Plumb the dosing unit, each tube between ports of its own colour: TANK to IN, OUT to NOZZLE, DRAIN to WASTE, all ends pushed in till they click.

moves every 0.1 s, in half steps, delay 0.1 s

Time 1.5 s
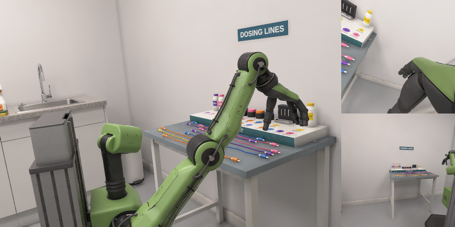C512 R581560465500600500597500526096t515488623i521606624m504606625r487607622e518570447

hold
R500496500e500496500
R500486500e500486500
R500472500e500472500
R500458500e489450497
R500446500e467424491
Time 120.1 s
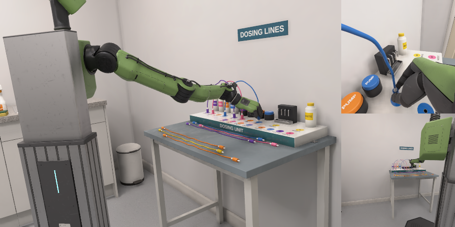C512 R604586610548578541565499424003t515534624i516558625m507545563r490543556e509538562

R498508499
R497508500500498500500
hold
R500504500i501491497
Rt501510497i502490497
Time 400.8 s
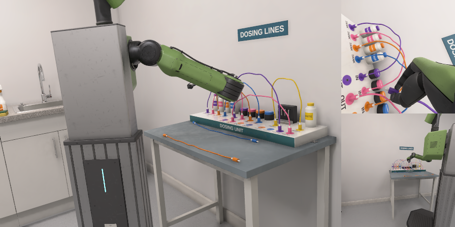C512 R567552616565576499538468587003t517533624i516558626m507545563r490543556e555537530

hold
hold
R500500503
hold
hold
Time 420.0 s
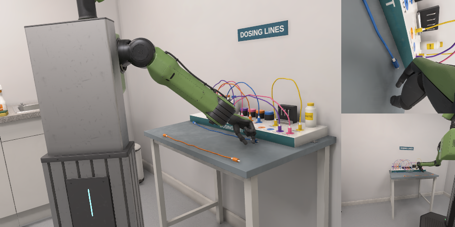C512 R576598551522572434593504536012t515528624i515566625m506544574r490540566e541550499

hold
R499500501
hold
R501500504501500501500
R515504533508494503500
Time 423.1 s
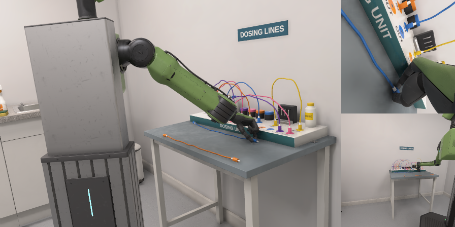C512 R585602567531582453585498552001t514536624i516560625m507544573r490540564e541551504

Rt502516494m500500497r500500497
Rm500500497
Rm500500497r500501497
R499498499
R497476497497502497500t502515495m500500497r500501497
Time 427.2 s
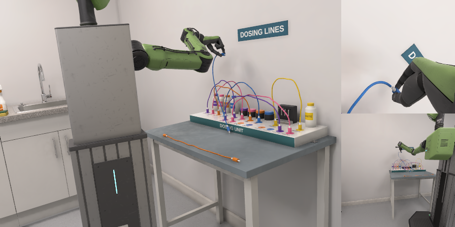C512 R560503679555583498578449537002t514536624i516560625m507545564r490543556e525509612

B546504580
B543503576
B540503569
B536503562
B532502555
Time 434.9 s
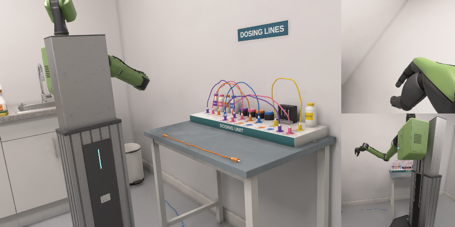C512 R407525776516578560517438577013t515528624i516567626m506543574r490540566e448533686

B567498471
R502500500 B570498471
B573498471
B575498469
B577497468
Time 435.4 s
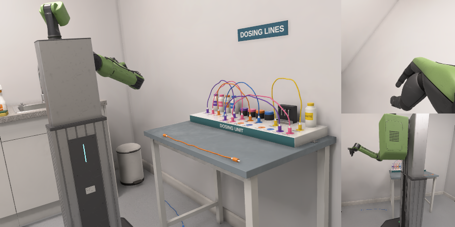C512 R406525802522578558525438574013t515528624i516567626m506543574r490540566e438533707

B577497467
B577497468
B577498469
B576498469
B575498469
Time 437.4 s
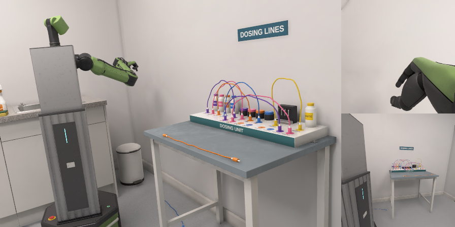C512 R419525874538579549546438564013t515528624i516567626m506543574r490540566e421534774

hold
hold
hold
hold
hold
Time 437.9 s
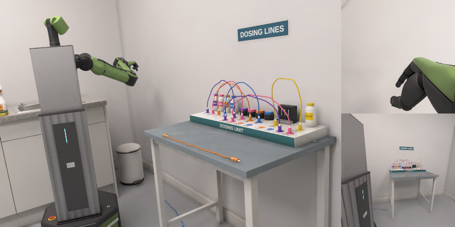C512 R419525873538579549546438564013t515528624i516567626m506543574r490540566e422534773

hold
hold
R505524497500502504500 B500500500
R512552492501504511500
R521584484503508516500
R527604478503510521500
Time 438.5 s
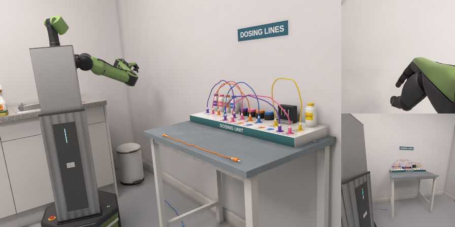C512 R421532872536580548550440562013t515528624i516567626m506543574r490540566e424533769

R531618472502510523500
R530620470502510523500
R533618467500508524500
R534616464501508526500
R536614459502508528500
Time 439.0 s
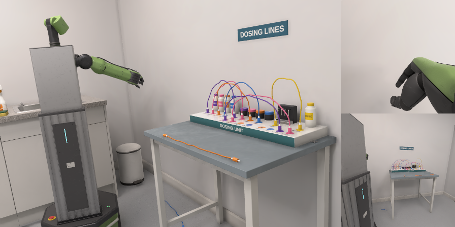C512 R429562864523585547566451557013t515528624i516567626m506543574r490540566e430530757

R536614454502510528500
R539612451500508529500
R539610446501508530500
R540606439499508531500
R540604435499508531500
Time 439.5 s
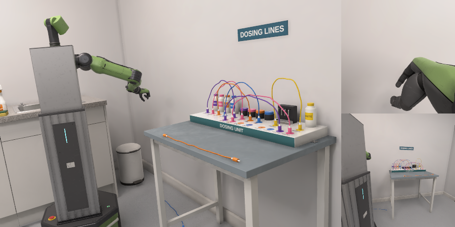C512 R438590852504588548581469551013t515528624i516567626m506543574r490540566e433529748

R543600431499508531500
R543598427500508533500
R542588425500508533500
R538580425501506530500
R529562435500506524500
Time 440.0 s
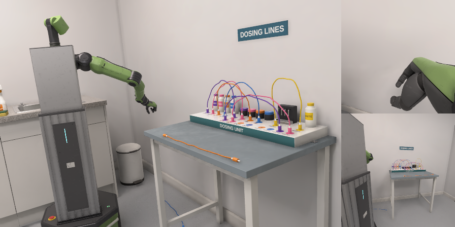C512 R449615834481586548589494545013t515528624i516567626m506543574r490540566e432533739

R519542451499504516500
R510520473500502509500
hold
R500500500
hold
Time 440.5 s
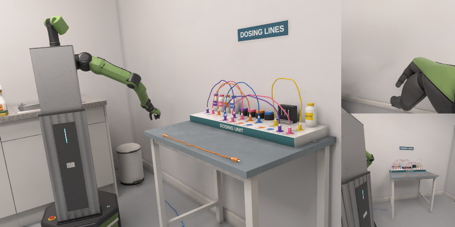C512 R452622826473583549590504543013t515528624i516567626m506543574r490540566e432535737

hold
R500502500
R500508500e500508500
R500516500e500516500
R498524501e503522501
R498528501e501530502
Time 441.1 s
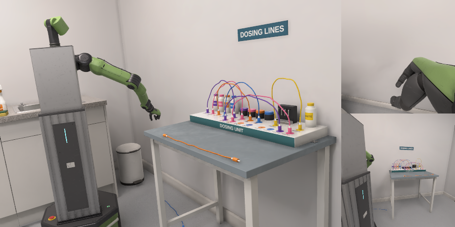C512 R452625826473583549590504543013t515528624i516567626m506543574r490540566e431538737

R500536500e500536500
R500542500e498544501
R500548500e497550499
R501552502e493556499
R500554500e493558499
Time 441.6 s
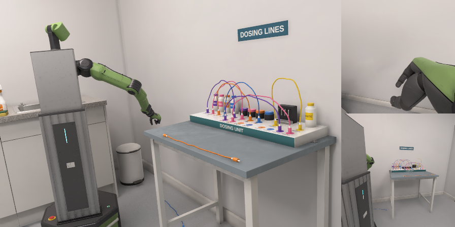C512 R452636826474583549590504543013t515528624i516567626m506543574r490540566e431550736

R498550501e496554500
R500544500e500544500
R500544500e500546500
R500546500e500546500
R500546500e500546500
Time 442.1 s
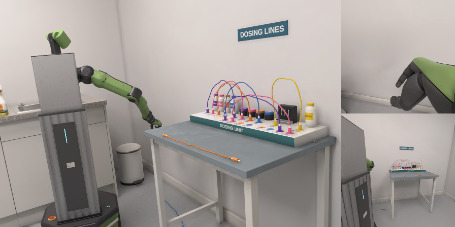C512 R452648826474583549590504543013t515528624i516567626m506543574r490540566e430563736

R500544500e500546500
R500542500e500542500
R500544500e500546500
R500546500e500548500
R500548500e498550501
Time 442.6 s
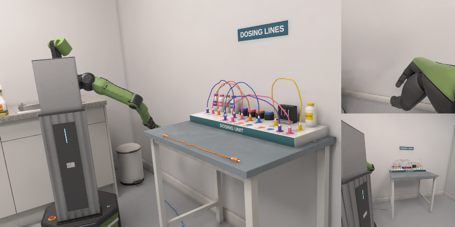C512 R452660826474583549590504543013t515528624i516567626m506543574r490540566e431574736

R498546501e500546500
R498546501e500548500
R500548500e500548500
R500550500e497550499
R500546500e500546500
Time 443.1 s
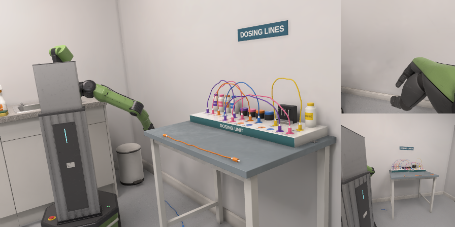C512 R452672826474583549590504543013t515528624i516567626m506543574r490540566e430587736

R500546500e500546500
R500546500e500548500
R500550500e497550499
R500548500e498550501
R500548500e498548501
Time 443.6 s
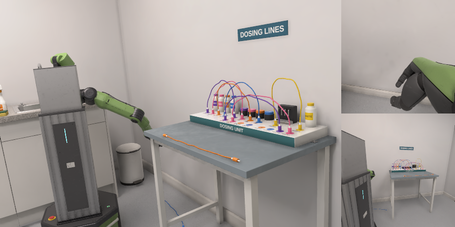C512 R452685826474583549590504543013t515528624i516567626m506543574r490540566e430599736

R500546500e500548500
R500546500e500546500
R500544500e500544500
R500544500e500544500
R500544500e500546500
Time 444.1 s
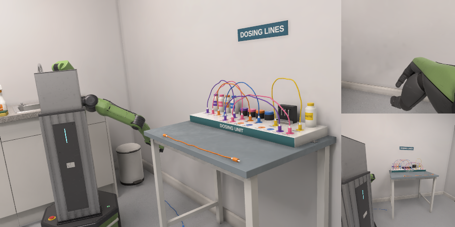C512 R452697826474583549590504543013t515528624i516567626m506543574r490540566e431611736

R500546500e498548501
R500546500e498548501
R498546501e498548501
R498546501e500546500
R500544500e500546500
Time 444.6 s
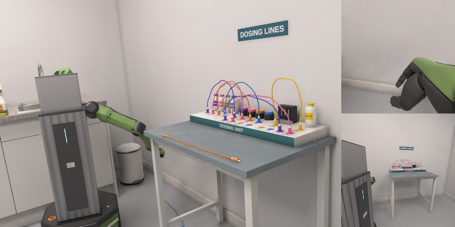C512 R452709826474583549590504543013t515528624i516567626m506543574r490540566e430623736

R500542500e500542500
R500540500e501540502
R500538500e504536500
R500532500e508528503
R500524500e505522502
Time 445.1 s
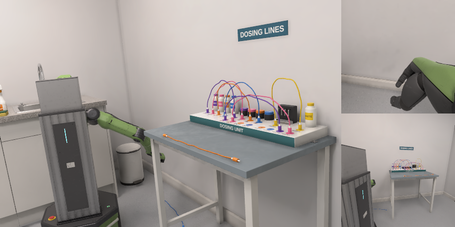C512 R452719826474583549590504543013t515528624i516567626m506543574r490540566e431633736

R500516500e501516502
R500510500e497510499
hold
hold
hold
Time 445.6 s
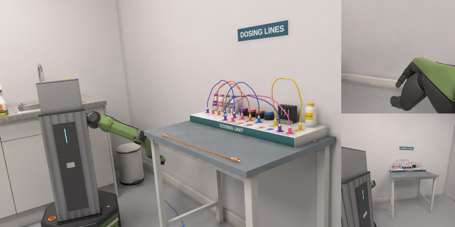C512 R452722826473583548590504543013t515528624i516567626m506543574r490540566e432635737

hold
R500506500e500508500
R500516500e500516500
R500526500e500526500
R500534500e500534500
R500542500e497544499
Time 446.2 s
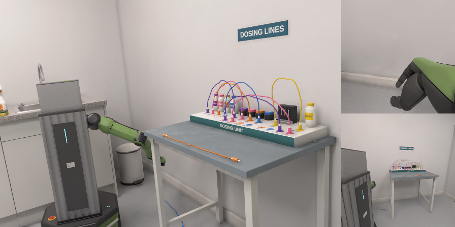C512 R452727826473583548590504543013t515528624i516567626m506543574r490540566e431640737

R500552500e493556499
R500556500e492560497
R500552500e495556498
R500546500e498548501
R500542500e500544500
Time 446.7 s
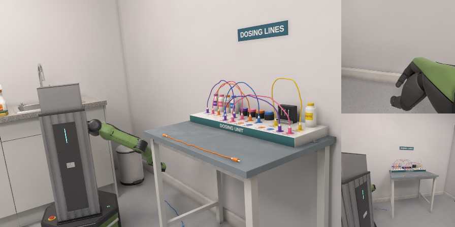C512 R452740826474583549590504543013t515528624i516567626m506543574r490540566e430654736

R500544500e500544500
R500544500e500546500
R500542500e500544500
R500540500e500540500
R500542500e500544500
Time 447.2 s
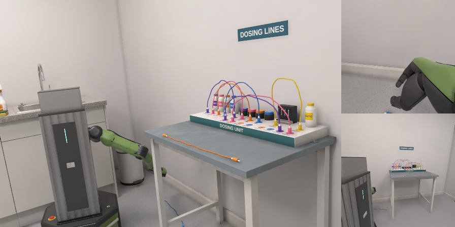C512 R452751826474583549590504543013t515528624i516567626m506543574r490540566e431665736

R500546500e498548501
R500544500e500546500
R500544500e498546501
R500542500e500544500
R500544500e500544500
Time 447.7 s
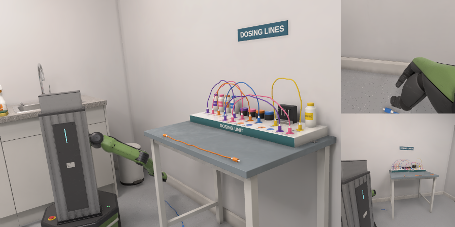C512 R452763826474583549590504543013t515528624i516567626m506543574r490540566e430676736

R501544502e500544500
R500548500e500548500
R500548500e500548500
R500548500e500548500
R500546500e500548500
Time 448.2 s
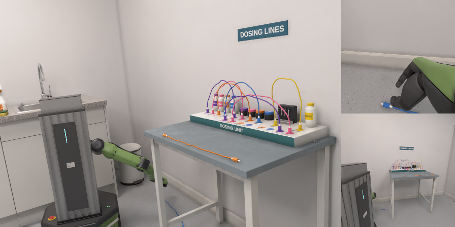C512 R452775826474583549590504543013t515528624i516567626m506543574r490540566e431688736

R500546500e498548501
R500546500e500546500
R498542501e503542501
R498536501e507534501
R500526500e507524501
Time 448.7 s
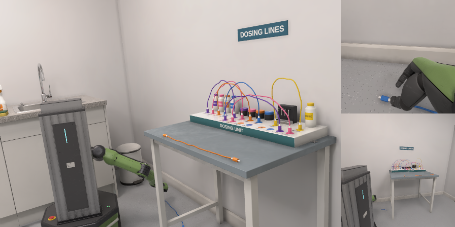C512 R452786826473583549590504543013t515528624i516567626m506543574r490540566e431699736

R500516500e504514503
R500508500
R500504500
hold
hold
